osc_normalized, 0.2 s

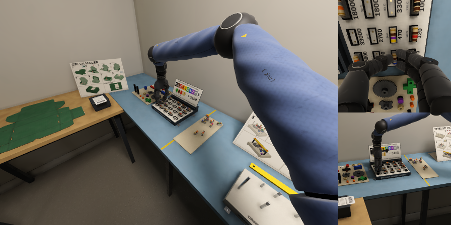R 888 193 54, -2 2 -100, -68 73 3, 4, tips 0 -14 176, 15 11 178, -15 14 177. Camera 139 12 541, 77 13 -62, 16 -99 0

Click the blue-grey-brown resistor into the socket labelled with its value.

[0.000, -0.001, -0.026, 0.000, 0.000, 0.000, 1.00, 0.000, 0.013, -0.013, 0.000, -0.012, -0.007, 0.000, -0.013, -0.001]
